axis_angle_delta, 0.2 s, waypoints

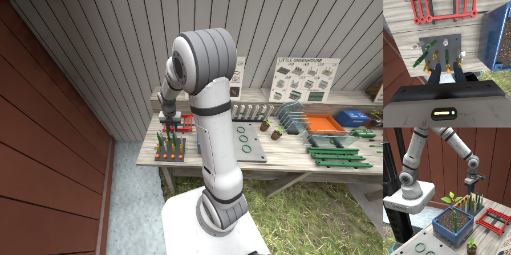R 501 80 173, -1 0 -100, -35 -94 1, 31. Base. Head -18 48. Camera -1 126 735, 64 -21 -74, -31 -95 0

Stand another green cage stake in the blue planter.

position: -0.1 0.0 -1.4
base: 0.0 0.0 0.0
head: 0.1 0.0
